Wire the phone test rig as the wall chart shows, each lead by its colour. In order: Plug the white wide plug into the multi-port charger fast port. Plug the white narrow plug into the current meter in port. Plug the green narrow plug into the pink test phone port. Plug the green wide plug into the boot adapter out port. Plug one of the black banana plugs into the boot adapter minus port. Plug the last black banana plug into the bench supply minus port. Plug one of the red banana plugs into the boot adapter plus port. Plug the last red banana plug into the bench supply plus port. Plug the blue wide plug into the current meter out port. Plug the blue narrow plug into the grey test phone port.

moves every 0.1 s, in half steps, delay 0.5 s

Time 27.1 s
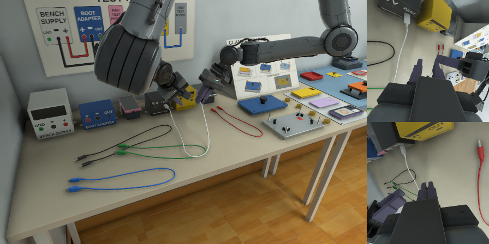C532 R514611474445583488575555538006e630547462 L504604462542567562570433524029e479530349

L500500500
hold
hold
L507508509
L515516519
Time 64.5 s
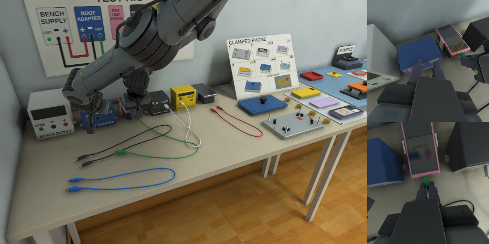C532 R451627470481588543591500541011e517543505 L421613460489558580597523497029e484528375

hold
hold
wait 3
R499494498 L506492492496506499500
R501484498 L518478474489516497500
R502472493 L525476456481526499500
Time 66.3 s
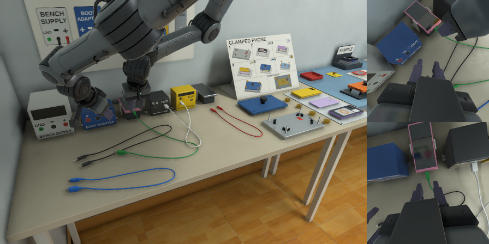C532 R454612465481589541590499543029e525547504 L433611440515581557582523447029e475518363

R511484487487478491500 L513520463475540521500
R515486486487476491500 L513522463474540520500
R515486486488476493500e526508460 L513524465474538520500
R511488489490480494500e520504461 L510526470476534517500
R508490492492484494500e517502470 L506530478483524513500
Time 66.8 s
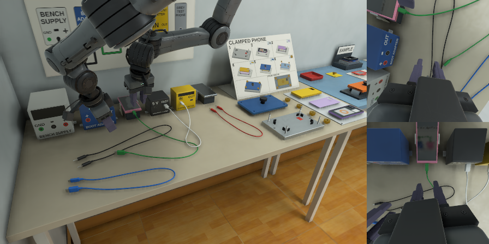C532 R458606461483595527579497561029e534551500 L439615429514595529549519415029e472512361

R505494496495490497500e512502482 L503524489489514507500
R503498497 L503512495495506504500
hold
L498500501500500500500
hold
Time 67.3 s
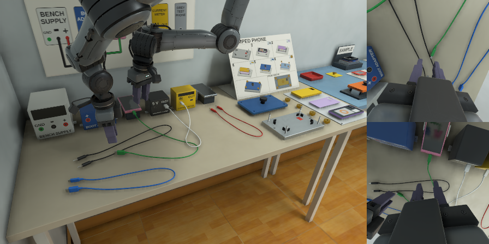C532 R461602458486598512563499578029e541553490 L442623419501600502512502401029e471511365

hold
hold
L502514499500504500488
L502530501500510500500
L503538503500510500500
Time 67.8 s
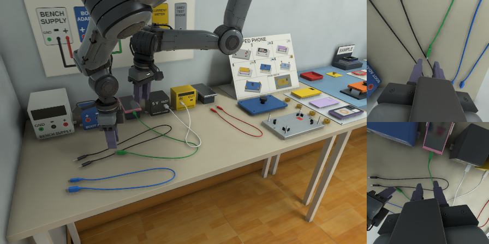C532 R462602457486598511562500579029e542553490 L442625418500600500509500400029e472512366

L501536502500508500500
L501526502
L500516500
hold
hold
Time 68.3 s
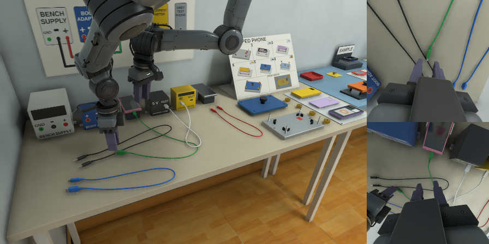C532 R462602457486598511562500579029e542553490 L442630418500600500504500400017e473514369

L500500500500500500483
hold
hold
hold
hold
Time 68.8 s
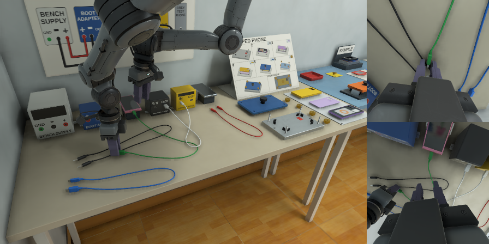C532 R462602457486598511562500579029e542553490 L442634419500600500502500400017e474517372

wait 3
R496496499494490508500 L501474502505500503500
R493490498488480516500 L502448508511498503500
R490488494485472521500 L502438516524496506500
R490486494482466524500 L507440527535496507500
R494484493479464522500 L508444531539494508500
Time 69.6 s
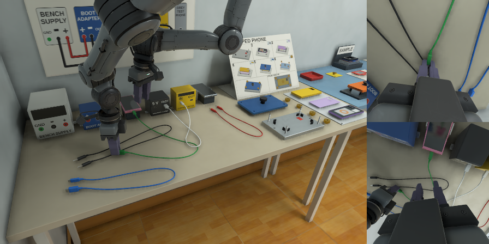C532 R461602457485598510561501579029e542553490 L443634419500600501502501400008e474517372

R495486491478462518500 L509454533541492507500
R495486489477460513500 L511462532543492507500
R496488487475460509500 L511464532543494507500
R496490485474460505500 L511466534543494507500
R498492486474460503500 L512468536543492505500
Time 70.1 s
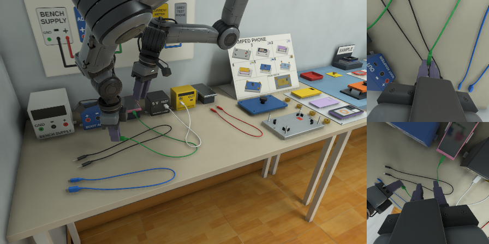C532 R459598456467594490536522590029e542551513 L444619424493597524505524403008e474511350

R499496482473462499500 L512470536542492503500e532518466
R498502478474464495500 L514472536542494501500
R497510476478472496500 L512478530534496501500
R498514478485482498500 L510484522525496499500
R500512485493492498500 L508492512515498500500
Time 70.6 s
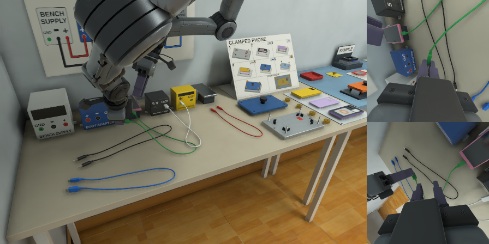C532 R459595452472584453495548588029e541546525 L447607435484577562509564424008e483514333

R498506494
R498502499500500500500
hold
hold
R498508492
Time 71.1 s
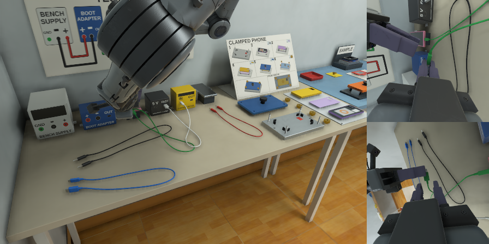C532 R458598446485577437481560578029e534545523 L450603441481560578511580441008e489519329

R497518482
R496524478 L500500500
R495524481
R496518485
R497512490
R499506496
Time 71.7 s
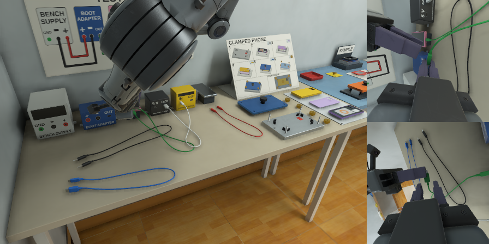C532 R458599445485577437481560578029e534546522 L450603441481560578511580441008e489519329

hold
hold
R500500500500500500471
hold
hold
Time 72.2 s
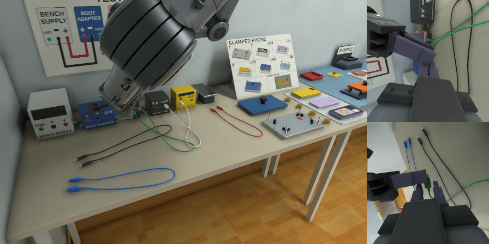C532 R457604441485577437481560578029e533546518 L450603441481560578511580441008e489519329

hold
hold
hold
hold
hold
L500500500500500500521
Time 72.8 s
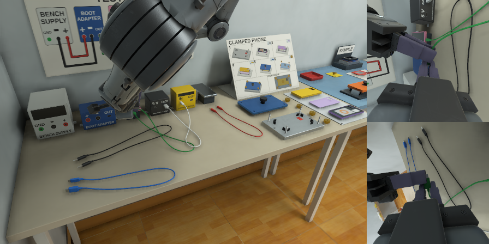C532 R457604441485577437481560578015e533546518 L450603441481560578511580441008e489519329

hold
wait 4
L503492489
L508476469
L507464450498496494500
L503458441496488485500
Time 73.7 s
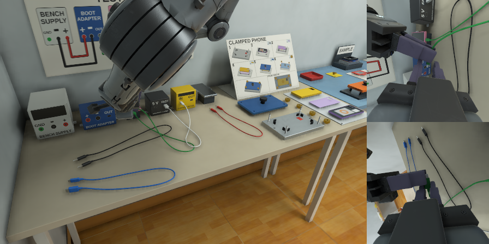C532 R457604441485576437481560578015e533546518 L450603441481560578511580441029e489519329

R498502501503506497500 L496460447493480475500
R495506504509516489500 L489472461490474465500
R491510507516526483500 L484482471487468462500
R488514509519532480500 L481484476487466462500
R488516508521536480500 L483488478486464462500e481480507
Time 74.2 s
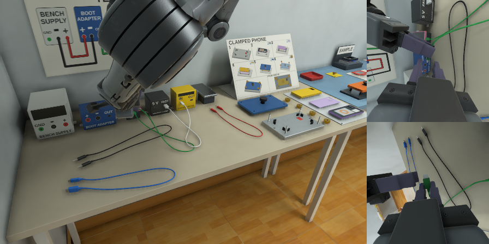C532 R457604441485576437481560578015e533546518 L451596431481562576518578440029e492513320

R488516509522538482500 L482488480486462464500e478480510
R487514512522540483500 L480488481487462466500
R489516511522540483500 L482488480485462469500
R489514511523540485500 L480488481486460471500
R489514511523540487500 L480490481486458471500
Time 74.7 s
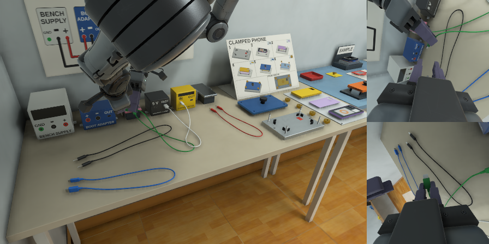C532 R455608442484587454511548587015e530547513 L447590422484576563560558445029e490506317

R489516513522540490500 L483488482484456473500
R487516514523542492500e482496474 L481488482483456476500
R488514516524542496500 L481490482483456476500
R486514516524540497500 L481488482483454478500
R486518518524540497500 L481488482484452480500
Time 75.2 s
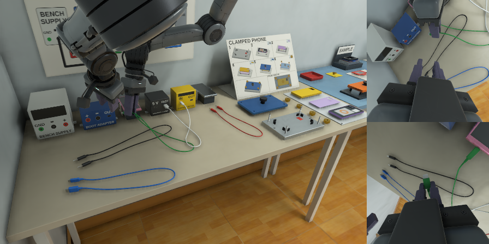C532 R451612446485597480550525583015e526548503 L442587416487587547591529470029e484503321

R485518521525542499500 L481490482483452482500
R485518523523536502500 L482490486484458486500
R486518525517526502500 L489492489487468491500
R491514519509514502500 L493496491492480494500
hold
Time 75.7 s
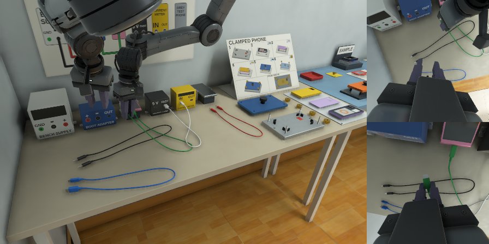C532 R447617450487599508580506559015e521546496 L437583411491596528599506510029e478501329

R499502502
R500500500500500500500 L500500500500500500500
hold
hold
hold
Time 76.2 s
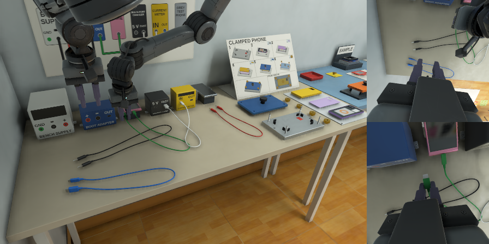C532 R444621455490597523591500541015e516543494 L433582408494598516594500535029e474500335

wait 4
R477506492
R455512486
R442520491
R445528503
R462520514
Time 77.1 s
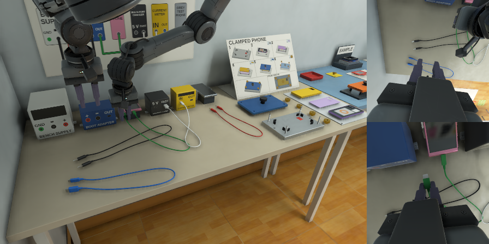C532 R444621455489597523591500541015e516543494 L434582408494598516594500535029e474500335

R478510518
R489506520
R492502515
R495500512 L500500500
R496500509e493494504
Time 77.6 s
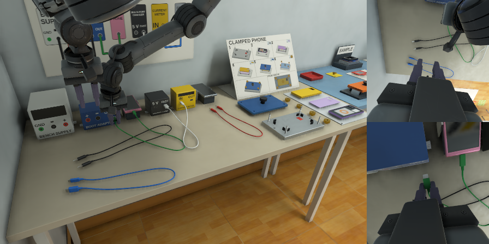C532 R432626454490597524591499541015e504534486 L433582408494598516594500535029e474500335

R496500509
R494498510
R495498514
R494498516
R494498514
